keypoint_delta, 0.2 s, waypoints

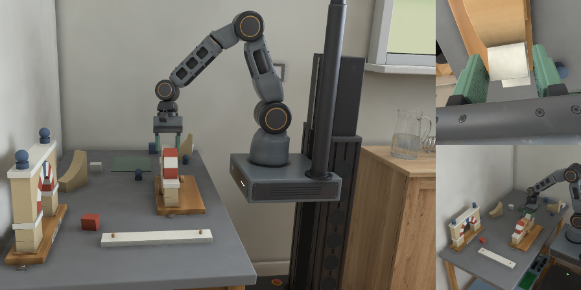R -151 366 1337, 5 96 -26, -98 0 -17, 54. Base. Camera 510, 1 25 97, 100 -5 0

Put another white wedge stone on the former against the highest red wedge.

R492467508500500500500500500 B500500500
